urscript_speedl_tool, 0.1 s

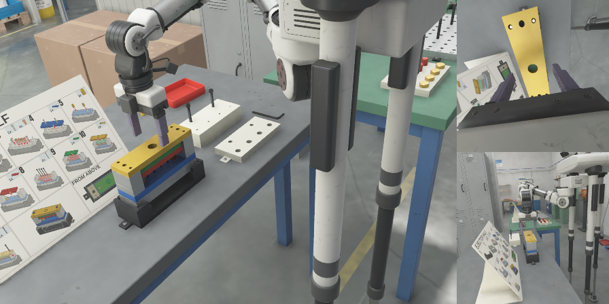R -228 522 868, 0 100 0, 79 0 -61, 77. Base. Camera 698, -6 56 83, 99 10 0

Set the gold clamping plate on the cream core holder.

speedl(in_tool([0.000, 0.000, 0.000, 0.00, 0.00, 0.00]), a=5)
rq_move(76)
set_base([0.000, 0.000, 0.00])
